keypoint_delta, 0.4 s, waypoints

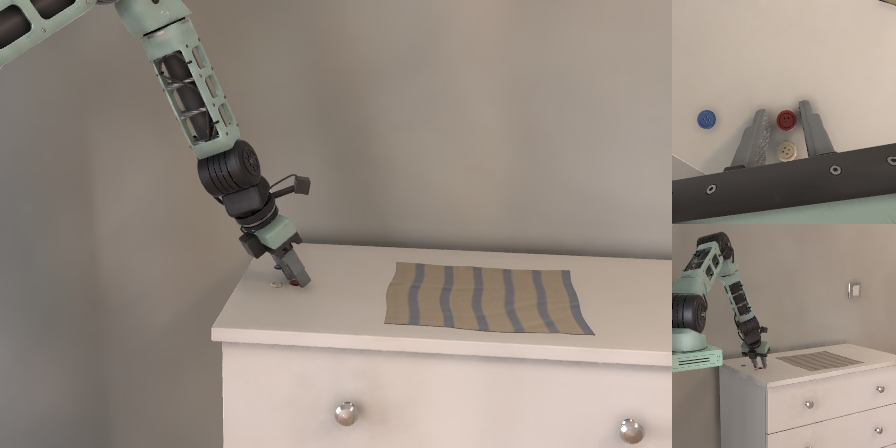R -55 481 1455, 45 85 28, 53 0 -85, 32. Camera 496, 1 26 97, 100 -2 0

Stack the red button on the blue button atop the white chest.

R500502499501500497497501505
